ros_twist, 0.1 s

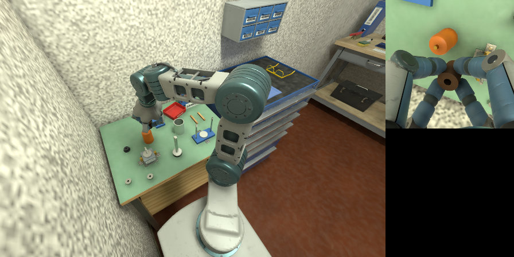R 524 78 1036, 31 8 -95, -82 52 -23, 21, tips 0 -19 157, 20 0 157, 0 21 157, -20 0 156. Base. Camera 10 127 1532, 59 -31 -74, -46 -89 0

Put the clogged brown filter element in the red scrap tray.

twist: {linear: {x: 0.196, y: -0.186, z: -0.002}, angular: {x: 0.00, y: 0.03, z: -0.19}}
gripper: {position: 0.007}
thumb: {thumb_x: 0.000, thumb_y: 0.000, thumb_z: 0.000}
index: {index_x: 0.000, index_y: 0.000, index_z: 0.000}
middle: {middle_x: 0.000, middle_y: 0.000, middle_z: 0.000}
ring: {ring_x: 0.000, ring_y: 0.000, ring_z: 0.000}
cmd_vel: {linear: {x: 0.000, y: 0.000}, angular: {z: 0.00}}
